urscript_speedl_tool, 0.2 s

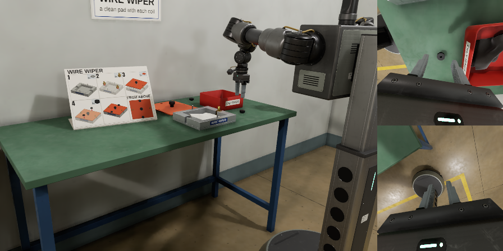R 751 343 1736, 0 100 0, 90 0 43, 30. L 299 367 1723, 0 100 0, -33 0 95, 56. Base. Camera 481, 1 31 95, 100 -2 0

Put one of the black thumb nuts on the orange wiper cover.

speedl(in_tool([0.000, 0.000, 0.000, 0.00, 0.00, 0.00]), a=5) # right
rq_move(186) # right
speedl(in_tool([-0.083, 0.020, 0.053, 0.01, 0.01, -0.62]), a=5) # left
rq_move(125) # left
set_base([0.000, 0.000, 0.00])
